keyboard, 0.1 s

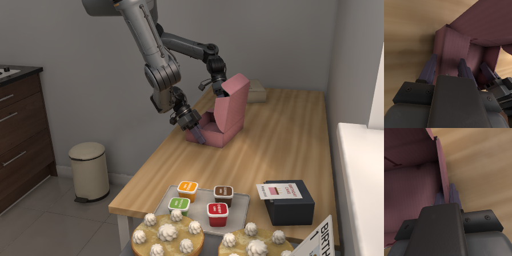R 32 627 1338, 55 78 -29, -48 1 -88, 10. L 143 569 1526, 21 82 -53, -44 -41 -80, 49. Base. Camera 648, -1 39 92, 100 2 0

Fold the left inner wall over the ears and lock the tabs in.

R> x9 L> f3 l1
